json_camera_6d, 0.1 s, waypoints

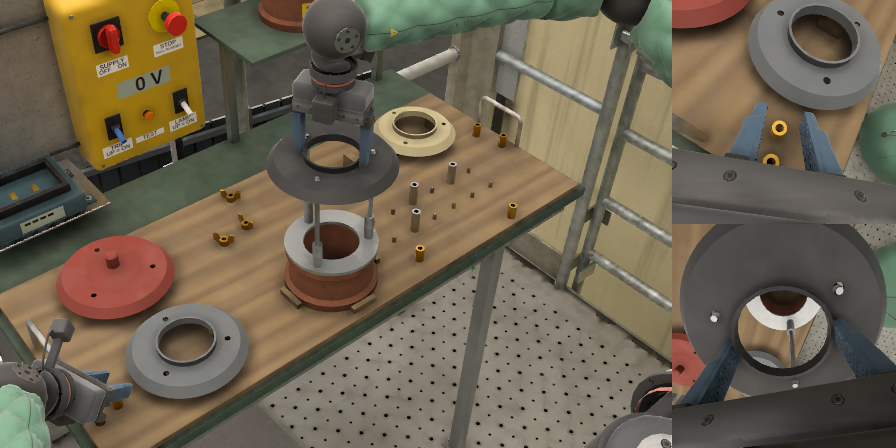R -6 -113 1265, -2 75 66, 94 24 -25, 93. L -328 235 1209, 36 10 93, 87 34 -37, 34. Base. Camera 1043, 1 -75 -66
{"right": {"position": [-0.006, -0.113, 1.265], "rotation": [0.349, -0.612, 0.710, 0.937, 0.244, -0.250], "gripper": 0.093}, "left": {"position": [-0.328, 0.235, 1.209], "rotation": [0.352, -0.935, -0.036, 0.866, 0.340, -0.368], "gripper": 0.034}, "base": [0.000, 0.000, 0.000]}

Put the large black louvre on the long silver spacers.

{"right": {"position": [-0.007, -0.103, 1.274], "rotation": [0.347, -0.626, 0.698, 0.938, 0.237, -0.253], "gripper": 0.083}, "left": {"position": [-0.328, 0.241, 1.213], "rotation": [0.352, -0.935, -0.036, 0.866, 0.341, -0.367], "gripper": 0.034}, "base": [0.000, 0.000, 0.000]}
